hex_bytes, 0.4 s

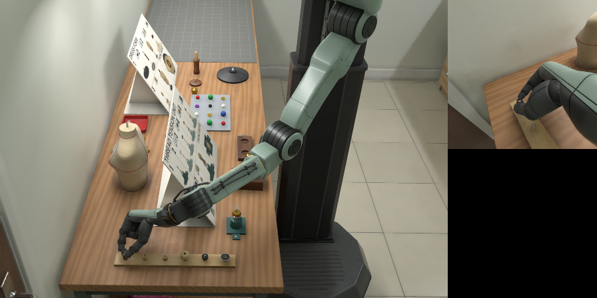R -263 1115 983, -47 75 -45, -69 0 72, 4, tips 21 40 149, 22 71 151, 8 54 76, -14 51 67. Base. Camera 1163, 1 61 80, 100 -2 0

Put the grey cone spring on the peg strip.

7BB7FF84A800800800FFF800800800800800800800800800800800800800800800
